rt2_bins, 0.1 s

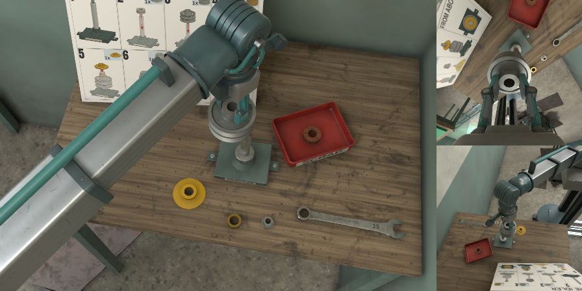R 503 637 242, -1 0 -100, 76 -65 -1, 36. Base. Camera 548 203 1008, -7 42 -91, 99 17 0

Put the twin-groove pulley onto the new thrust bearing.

0 132 128 125 128 128 128 180 128 128 128
